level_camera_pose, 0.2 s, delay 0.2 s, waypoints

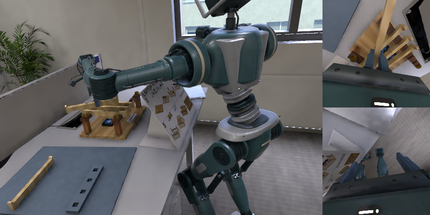R 207 396 1287, 0 100 0, 82 0 57, 110. L -347 426 1006, -4 99 14, -31 -15 94, 13. Base. Camera 605, -4 43 90, 100 9 0
R552599572500600500582500557110 L413607502496599514469485594013 B500500500

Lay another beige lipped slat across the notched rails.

L426606529502598520506480598007 B501500499
